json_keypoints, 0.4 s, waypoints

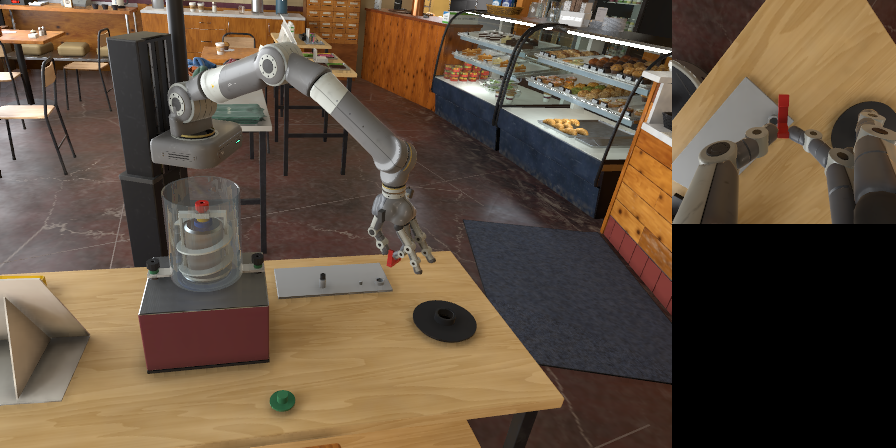R 745 -232 116, 8 8 -99, 90 -43 4, 11, tips 0 -20 175, 30 104 173, 0 15 177, -30 99 175. Base. Camera 800 -1384 787, -16 87 -47, 97 21 6
{"arm": {"points": [736.0, -241.4, 235.4, 731.1, -225.7, 115.5, 759.3, -239.0, 116.7], "thumb": [0.0, -19.6, 175.1], "index": [30.3, 104.5, 172.6], "middle": [0.0, 15.0, 177.3], "ring": [-30.3, 98.7, 175.0]}, "base": [0.0, 0.0, 0.000]}

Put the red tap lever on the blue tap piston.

{"arm": {"points": [641.8, -252.2, 295.1, 650.0, -242.7, 175.3, 663.2, -257.7, 176.7], "thumb": [0.0, -12.8, 172.7], "index": [30.3, 108.2, 170.5], "middle": [0.0, 5.2, 173.3], "ring": [-30.3, 97.6, 175.5]}}
